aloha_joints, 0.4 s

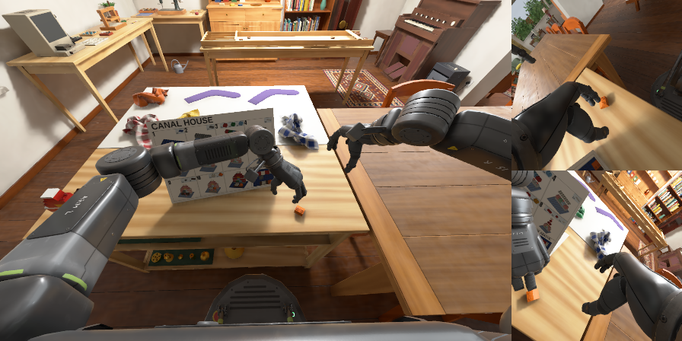R joints 95 71 -84 126 -112 70 -132, 440 -258 223, 0 0 -100, 98 18 0, 76, tips 15 2 125, 24 93 126, 6 92 125, -10 40 66, -22 39 60. L joints 77 11 -85 85 99 -63 -45, 393 -107 92, 0 1 -100, 37 93 0, 53, tips 15 -13 124, 24 -81 126, 7 -81 125, -10 -40 66, -22 -40 59. Torso joints 280. Base. Head -1 48. Camera 96 -4 585, 64 -1 -77, -2 -100 0
[1.341, 0.198, -1.479, 1.483, 1.734, -1.097, -0.785, 0.55, 0.015, -0.013, 0.124, 0.024, -0.081, 0.126, 0.007, -0.081, 0.125, -0.010, -0.040, 0.066, -0.022, -0.040, 0.059, 1.651, 1.232, -1.458, 2.194, -1.951, 1.229, -2.298, 0.79, 0.015, 0.002, 0.125, 0.024, 0.093, 0.126, 0.006, 0.092, 0.125, -0.010, 0.040, 0.066, -0.022, 0.039, 0.060, 0.280, 0.000, 0.000, 0.000, -0.019, 0.831]

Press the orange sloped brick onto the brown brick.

[1.286, -0.029, -1.481, 1.225, 1.772, -1.183, -1.050, 0.56, 0.015, -0.013, 0.124, 0.024, -0.081, 0.126, 0.007, -0.081, 0.126, -0.010, -0.040, 0.066, -0.022, -0.040, 0.060, 1.652, 1.229, -1.458, 2.194, -1.952, 1.231, -2.295, 0.79, 0.015, 0.002, 0.125, 0.023, 0.092, 0.125, 0.006, 0.092, 0.125, -0.010, 0.040, 0.067, -0.021, 0.039, 0.060, 0.280, 0.000, 0.000, 0.000, -0.022, 0.830]
